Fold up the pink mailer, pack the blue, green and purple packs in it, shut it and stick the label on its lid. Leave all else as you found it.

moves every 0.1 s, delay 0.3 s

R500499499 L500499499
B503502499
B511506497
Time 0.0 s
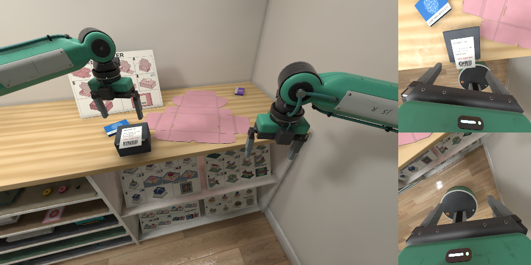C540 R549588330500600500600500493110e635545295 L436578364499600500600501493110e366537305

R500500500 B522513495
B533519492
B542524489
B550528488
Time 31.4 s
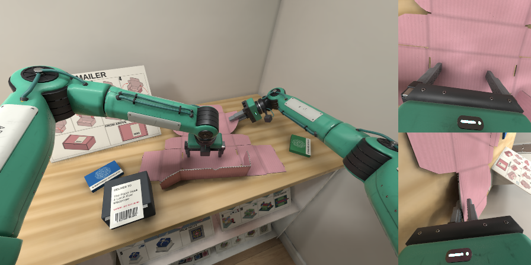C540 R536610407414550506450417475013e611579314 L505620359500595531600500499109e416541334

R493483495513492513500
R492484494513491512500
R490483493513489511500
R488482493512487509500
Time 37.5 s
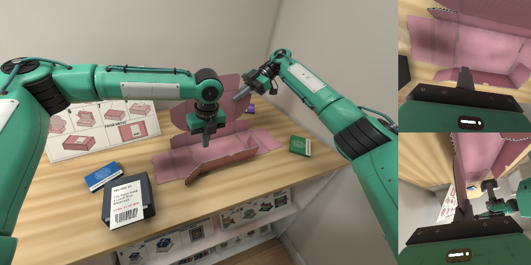C540 R532576393421554471535499406003e600566320 L505597346500600502594499533000e412534331

L499522463
L496534478e501514504
L492540491e497520504
L485536504e488520501
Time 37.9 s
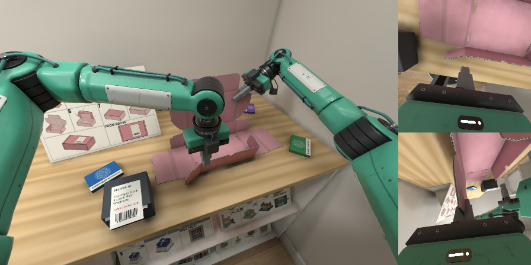C540 R532576393421554471535499406003e600566321 L505598325500600501594500534000e412534332

L478525514
L474515521
L474510526
L479505531
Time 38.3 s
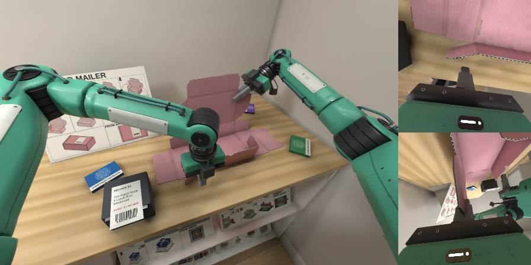C540 R532576393422554471535499406003e600566321 L500614323500600500594500534000e407541332

L487501535
L500499535
L512499533e518502507
L525499526e527499510
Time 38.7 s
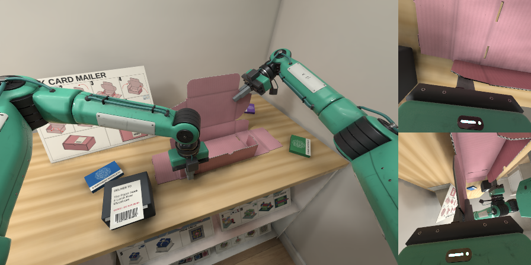C540 R532576393422555471535499406003e600566321 L491617335500600500594500534000e399545329

L533499515
L537499502
L535500492
L522499491
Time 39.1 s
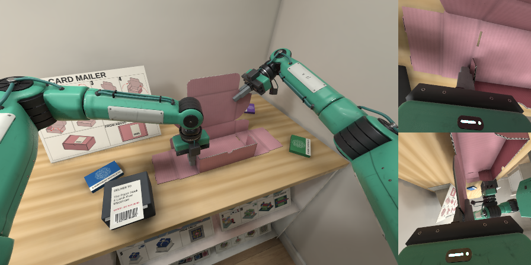C540 R532576393422555471535499406003e600565320 L497617348500600500594500534000e409545332

L505499497
L481499506501500497500
L461499511502500494500e455503488
L452498510504500489500e438506480
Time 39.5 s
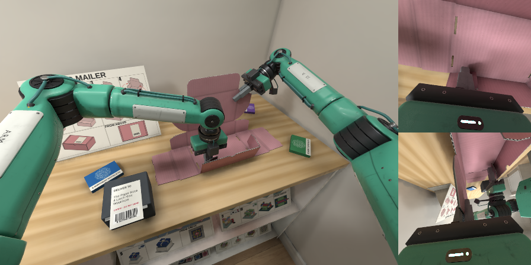C540 R532576393422555470535499406003e600565321 L508617346499600500594500534000e417545335

L453497505506500485500e430510472
L458496503506500483500
L462496505506500482500
L467496508507500482500
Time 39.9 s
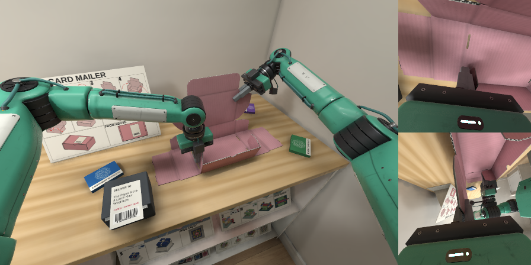C540 R532576392422555470535499406003e600565320 L494617350511599504594488533000e393547327

L469495510507500482500
L471495512507500482500
L474495516506500482500
L478496524506500482500e476513472
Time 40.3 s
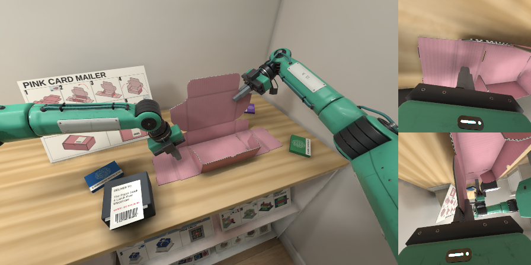C540 R532576393422555470535499406003e600565321 L478615353536592513587461531000e369555311

L482496531507500483500e483514479
Re497499501 L490497533507500485500e494515492
L500499532505500487500
L515500525503500490500
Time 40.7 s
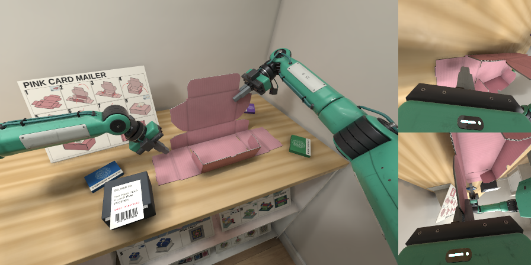C540 R532576393422555470535499406003e600565321 L469614360556580520576440527000e359560300

L526504514502499494500
L525503496503499497500
L517503482504498500500
L509502480507496504500
